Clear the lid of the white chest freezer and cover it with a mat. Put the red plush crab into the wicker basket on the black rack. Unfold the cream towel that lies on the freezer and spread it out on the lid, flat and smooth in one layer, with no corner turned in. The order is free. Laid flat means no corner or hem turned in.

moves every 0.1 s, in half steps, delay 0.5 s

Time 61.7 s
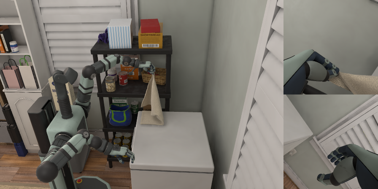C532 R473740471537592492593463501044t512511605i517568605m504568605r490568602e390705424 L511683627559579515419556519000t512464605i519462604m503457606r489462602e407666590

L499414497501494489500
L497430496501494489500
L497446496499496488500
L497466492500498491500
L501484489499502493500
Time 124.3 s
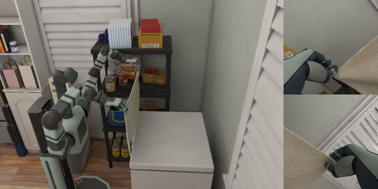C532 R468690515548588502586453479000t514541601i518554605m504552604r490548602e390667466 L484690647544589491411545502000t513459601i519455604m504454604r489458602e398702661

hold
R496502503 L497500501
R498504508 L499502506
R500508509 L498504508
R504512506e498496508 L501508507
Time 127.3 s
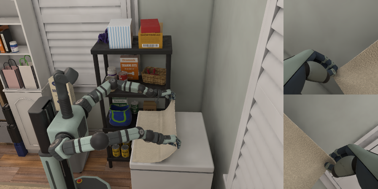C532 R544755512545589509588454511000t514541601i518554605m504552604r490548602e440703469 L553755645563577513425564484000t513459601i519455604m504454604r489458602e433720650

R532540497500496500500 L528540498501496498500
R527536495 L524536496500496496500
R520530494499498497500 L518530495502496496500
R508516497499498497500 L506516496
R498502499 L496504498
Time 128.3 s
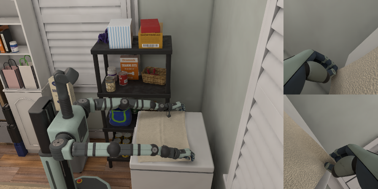C532 R564779511545589511586454521000t514541601i518554605m504551604r490548602e451737489 L573779643566572520431569480000t513459601i519455604m504454604r489458602e454746620

hold
R496498494t500508497i499490497m500496499 Lt501493497i499508497m500504498r500499500
R499498493t500507497 Lt501500500i499503499m500501499r500496500
R495498496t500502499i499492497m500497499r500501500 L493496497t500511503i500496501m500495501r500493500
Rt499493502i500495499m500499500r500503500 L493494497i499497501m500497501r500493500
R492496494t499483503i500501500m500504500r500507500 Lt499516503i499494500m500493500r500492500
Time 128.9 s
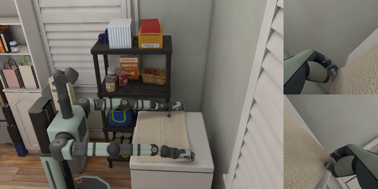C532 R564779511545589511586454521000t514541601i518554605m504551604r490548602e451737490 L573779643566572520431569480000t513459601i519455604m504454604r489458602e454747619

R492496494t499486503i500499500m500501500r500503500 L493494497t499508502i499498500m500498500r500497500
Rt499487502i500504501m500505501r500505500 L495492497t499506501i500495500m500496500r500495500
R492498498t499496500i500501500m500501500r500501500 L493492497t500501500i500498500m500499500r500498500
R492496498t500495500i500504500m500504500r500504500e501502494 L493492497t500504500i500495500m500496500r500495500e499498502
R492492498t500499500i500501500m500501500r500501500e501488487 L492488498t500501500i500499500m500499500r500499500e499498502
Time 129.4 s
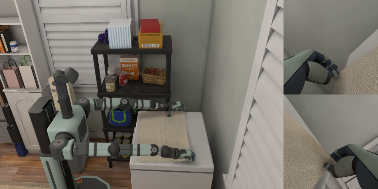C532 R565778510545589511586454521002t514537602i518552605m503551605r490550602e450742494 L573779644566572520431569479004t513468603i518451605m504451605r489451602e454746620

R490480498t500497500i500504500m500504500r500504500 L491476496t500503500i500496500m500496500r500496500
R486466496t500494500i500506500m500506500r500506500 L488464497t500506500i500494500m500494500r500494500
R483452499t500493500i500507500m500507500r500507500 L486450496t500508500i500491500m500491500r500492500
R483440499 L486438498r500494500
R478436499500502500500 L479432497500500504500t500504500
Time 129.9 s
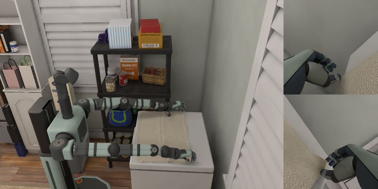C532 R565778510545588511586453521020t513522604i518556605m503556605r490556602e451742494 L573777644566572520431569480018t513476605i518446605m504446605r489445602e454745621

R471434495497506501500e484422492 L473432496500500509500
R460434492496508500500 L463430494499498513500
R448436489496510500500 L452432493499498517500
R435438483496510500500 L441434490500498518500
R425438480496510498500 L432436486500498518500
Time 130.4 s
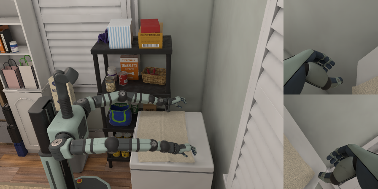C532 R563766509545588511586453520035t512516604i518563606m503563605r490563602e450726487 L571766644566572520431569479034t512484605i518437605m504437605r489437602e451735628

R417442479496510498500 L424438484499498517500
R413444479496508500500 L419440484499498515500e460462528
R412446476495508502500 L418444486499498515500
R415452478496508500500 L423450486499498515500
R447474486 L451470490
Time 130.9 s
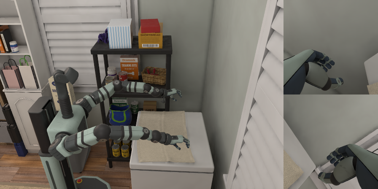C532 R550748507547588504587453514036t512515604i518564606m503564605r490564602e441700482 L558748642555581521422559478036t512485605i518436605m504436605r489436602e443717638

R484492492499502502500 L483490494
hold
L503502499
R496500500
hold
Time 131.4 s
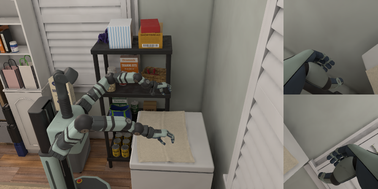C532 R527734501548587497587452509036t512515604i518564606m503564605r490564602e422679475 L537734639544588521416548476036t512485605i518436605m504436605r489436602e431706646

hold
hold
L499498497
hold
hold
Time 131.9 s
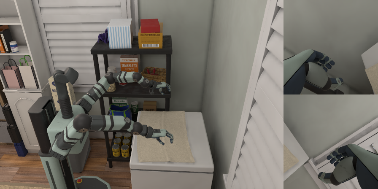C532 R527734501547588497588453509036t512515604i518564606m503564605r490564602e421678475 L537734639543588521415547476036t512485605i518436605m504436605r489436602e430705646

hold
hold
hold
hold
hold
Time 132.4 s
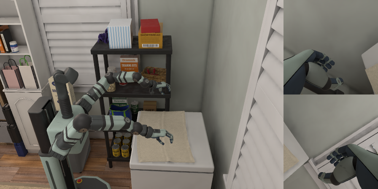C532 R527734501547588497588453509036t512515604i518564606m503564605r490564602e421678475 L537734638543588521415547475036t512485605i518436605m504436605r489436602e430705646

hold
hold
hold
hold
hold
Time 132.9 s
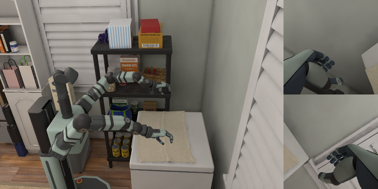C532 R527734501547588497588453509036t512515604i518564606m503564605r490564602e421678475 L537733638543588521415547475036t512485605i518436605m504436605r489436602e430705646

done
